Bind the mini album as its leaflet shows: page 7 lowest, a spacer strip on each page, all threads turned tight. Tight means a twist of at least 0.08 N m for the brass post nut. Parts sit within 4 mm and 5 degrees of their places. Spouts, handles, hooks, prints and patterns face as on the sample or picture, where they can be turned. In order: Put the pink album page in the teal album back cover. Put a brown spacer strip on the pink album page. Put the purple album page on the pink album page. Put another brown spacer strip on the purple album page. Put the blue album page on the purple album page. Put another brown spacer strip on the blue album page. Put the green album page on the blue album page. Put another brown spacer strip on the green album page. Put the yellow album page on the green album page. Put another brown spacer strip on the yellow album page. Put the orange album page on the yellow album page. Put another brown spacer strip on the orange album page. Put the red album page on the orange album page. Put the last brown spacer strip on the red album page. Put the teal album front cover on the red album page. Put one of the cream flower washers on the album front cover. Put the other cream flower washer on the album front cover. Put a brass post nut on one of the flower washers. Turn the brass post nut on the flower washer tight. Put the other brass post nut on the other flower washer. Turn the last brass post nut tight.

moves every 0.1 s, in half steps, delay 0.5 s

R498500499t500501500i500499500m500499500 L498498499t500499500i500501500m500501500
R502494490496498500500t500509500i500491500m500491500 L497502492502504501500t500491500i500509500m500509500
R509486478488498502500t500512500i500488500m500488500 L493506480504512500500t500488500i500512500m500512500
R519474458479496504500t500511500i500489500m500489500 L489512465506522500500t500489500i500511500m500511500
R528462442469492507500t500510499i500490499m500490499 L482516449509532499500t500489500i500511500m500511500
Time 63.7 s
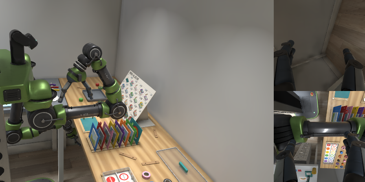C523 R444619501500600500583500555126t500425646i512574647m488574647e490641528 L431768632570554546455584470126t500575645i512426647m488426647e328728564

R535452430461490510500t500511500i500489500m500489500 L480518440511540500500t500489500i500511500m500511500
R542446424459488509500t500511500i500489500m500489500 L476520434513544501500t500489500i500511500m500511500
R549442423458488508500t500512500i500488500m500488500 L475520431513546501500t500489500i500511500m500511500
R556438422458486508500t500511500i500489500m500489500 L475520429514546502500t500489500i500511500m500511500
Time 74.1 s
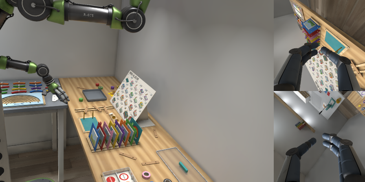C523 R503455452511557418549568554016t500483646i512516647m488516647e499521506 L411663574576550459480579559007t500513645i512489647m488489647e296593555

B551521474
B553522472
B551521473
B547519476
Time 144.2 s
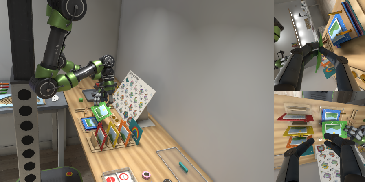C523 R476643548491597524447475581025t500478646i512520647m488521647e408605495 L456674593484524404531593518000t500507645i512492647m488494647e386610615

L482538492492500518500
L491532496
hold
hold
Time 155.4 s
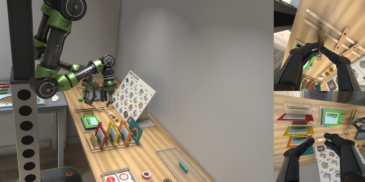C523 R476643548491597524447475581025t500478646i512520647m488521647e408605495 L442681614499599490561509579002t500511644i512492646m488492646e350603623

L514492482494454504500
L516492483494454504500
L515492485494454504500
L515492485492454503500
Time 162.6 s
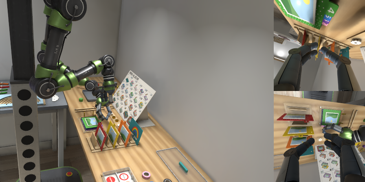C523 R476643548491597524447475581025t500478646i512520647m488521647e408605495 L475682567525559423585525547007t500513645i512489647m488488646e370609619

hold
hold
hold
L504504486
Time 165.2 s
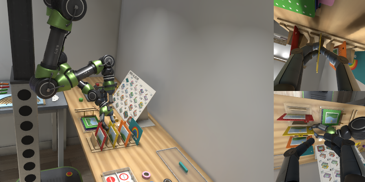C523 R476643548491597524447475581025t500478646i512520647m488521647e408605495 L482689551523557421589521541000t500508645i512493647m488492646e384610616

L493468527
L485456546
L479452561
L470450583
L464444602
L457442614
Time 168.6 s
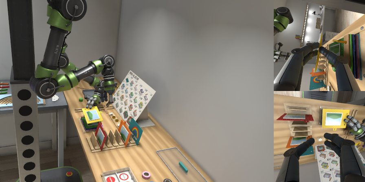C523 R476643548491597524447475581025t500478646i512520647m488521647e408605495 L445680589481504402494600506000t500507645i512493647m488492646e390610617

L498500499
L497500501
L496504509497500501500
L492508518495502502500
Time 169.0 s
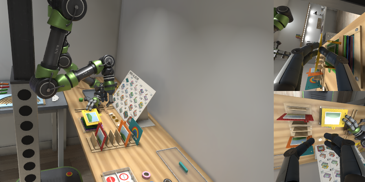C523 R476643548491597524447475581025t500478646i512520647m488520647e408605495 L445683589481503402491600504000t500507645i512493647m488492646e394610619

L493510523494502504500
L492510520496502505500
L495512513500502504500
L495514507505500504500
L499518502509500504500
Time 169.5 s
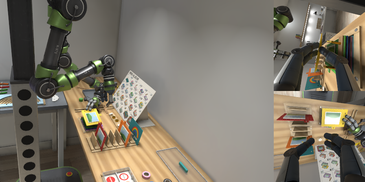C523 R476643548491597524447475581025t500478646i512520647m488521647e408605495 L445683589481503402491600504000t500507645i512493647m488492646e394610619

L498518499512500503500
L498518499516502498500
L498516499520504493500
L498510499525504491500
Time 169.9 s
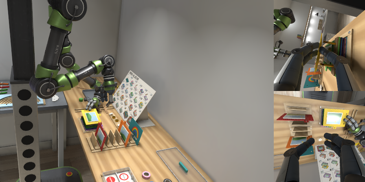C523 R476643548491597524447475581025t500478646i512520647m488520647e408605495 L443685592480499402488599502000t500507645i512493647m488492646e398609621

L499504497528504490500
L499500497530504491500
L499500497528504490500t500494497i500507497m500506498
L499500497525504493500t500498499i500502499m500502499
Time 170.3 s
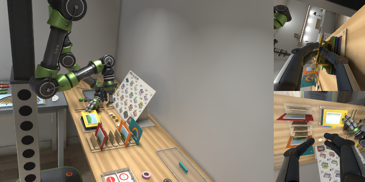C523 R476643548491597524447475581025t500478646i512520647m488521647e408605495 L443689593480507402488599509000t500507645i512493647m488492646e398609620

L498500499520502493500t500501500i500499500m500499500
L498500499t500502500i500498500m500498500
Lt500503500i500497500m500497500
Li500497500m500497500
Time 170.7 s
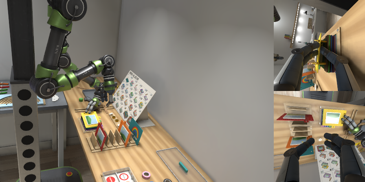C523 R476643548491597524447475581025t500478646i512520647m488520647e408605495 L444690593478521405493597523000t500507645i512493647m488492646e392610618

Lt500503500
Lt500504501m500499500
Lt500504501m500502500
Lt500505501m500502500
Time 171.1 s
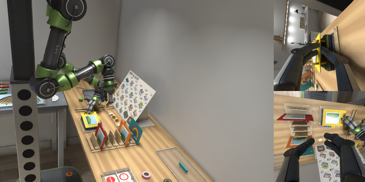C523 R476643548491597524447475581025t500478646i512520647m488520647e408605495 L443690593478534409497593536000t500508645i512492647m488490646e386610615

L498500506502500501500
L498500516504502500500t500506501
L498500525507502499500
L497498529507502499500
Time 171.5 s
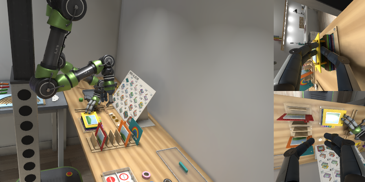C523 R476643548491597524447475581025t500478646i512520647m488521647e408605495 L443690593478535409497593536003t500509644i512489647m488488646e385610615

L497488529512502498500t500504502
L496470526517502496500t500500501
L488462538524502495500t500503500i500494500m500494500
L478464562528500494500
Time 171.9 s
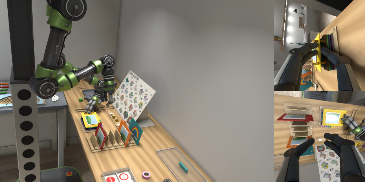C523 R476643548491597524447475581025t500478646i512520647m488520647e408605495 L443690594478536409497593537004t500510644i512489647m488490646e385610615

L469474591531500493500
L462486612531498493500i500498500
L459494624533500494500
L458498628533498494500
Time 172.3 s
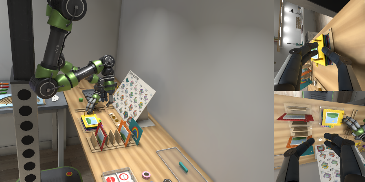C523 R476643548491597524447475581025t500478646i512520647m488520647e408605495 L443688599477543413499590545008t500514646i512489647m488490646e381610614

L458500628534500492500
L456500627534500492500
L458500628534500492500
L458500628535500493500
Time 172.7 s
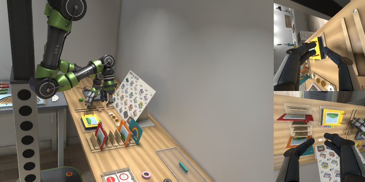C523 R476643548491597524447475581025t500478646i512520647m488520647e408605495 L439684612479557421502581558016t500517645i512483647m488484646e377610611

L458500628535498493500
L458500628535498493500
L458502628533498494500
L458502628533500494500
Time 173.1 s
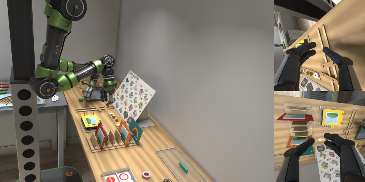C523 R476643548491597524447475581025t500478646i512520647m488520647e408605495 L432684634483572432505569572017t500517645i512483647m488484646e375609607

L458502628535500493500
L458502628535500493500
L458500628535498493500
L457500629535498493500
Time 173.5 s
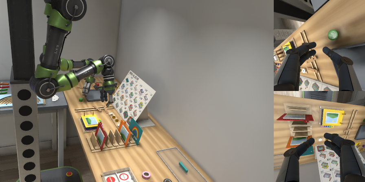C523 R476643548491597524447475581025t500478646i512520647m488520647e408605495 L426684656488584448507553584017t500517645i512483647m488484646e377609606

L458500628535498493500
L460502628535500493500
L459506624533500494500
L462510618531500493500
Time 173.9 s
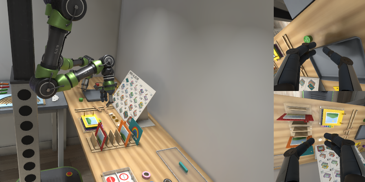C523 R476643548491597524447475581025t500478646i512520647m488521647e408605495 L418685681492594467508534594017t500517645i512483647m488484646e382610609

L467520595526498496500
L478532562519498497500
L490532530
L496522509
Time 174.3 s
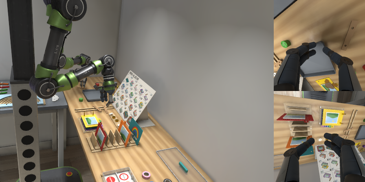C523 R476643548491597524447475581025t500478646i512520647m488520647e408605495 L412685700496599483508517598017t500517645i512483647m488484646e384610613

hold
hold
hold
hold
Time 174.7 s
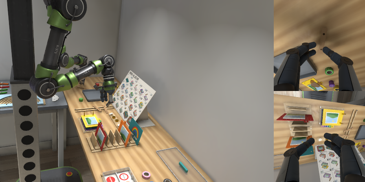C523 R476643548491597524447475581025t500478646i512520647m488521647e408605495 L407688718499600498507502600017t500517645i512483647m488484646e386610620

hold
L501516498501500498500
L501530498
L501538498
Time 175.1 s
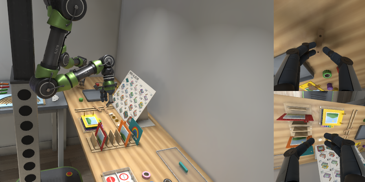C523 R476643548491597524447475581025t500478646i512520647m488520647e408605495 L406691719499600500507500600017t500517645i512483647m488484646e387610621

L501534498
L501522498
hold
L498502499
Lt500496500i500505499m500503500
